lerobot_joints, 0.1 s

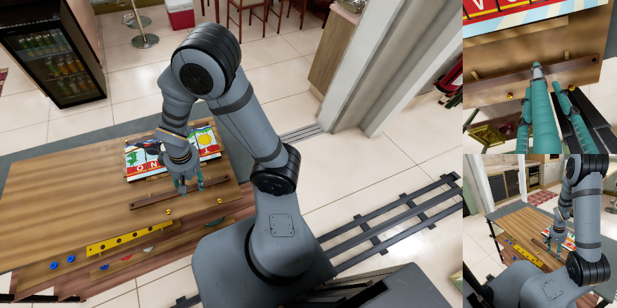R joints 22 -71 24 136 -5 22 17, 378 137 65, 0 1 -100, 44 -90 0, 56. Torso joints 824. Base. Camera 6 140 766, 52 -22 -82, -39 -92 0
{"j1.pos": 22.4, "j2.pos": -71.3, "j3.pos": 24.3, "j4.pos": 136.3, "j5.pos": -5.5, "j6.pos": 22.0, "j7.pos": 17.3, "grip.pos": 44, "t1.pos": 823.6, "forward.pos": 0.0, "left.pos": 0.0, "turn_left.pos": 0.0}

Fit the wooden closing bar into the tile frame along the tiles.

{"j1.pos": 23.4, "j2.pos": -72.4, "j3.pos": 28.5, "j4.pos": 136.6, "j5.pos": -4.1, "j6.pos": 16.8, "j7.pos": 18.7, "grip.pos": 28, "t1.pos": 823.5, "forward.pos": 0.0, "left.pos": 0.0, "turn_left.pos": 0.0}
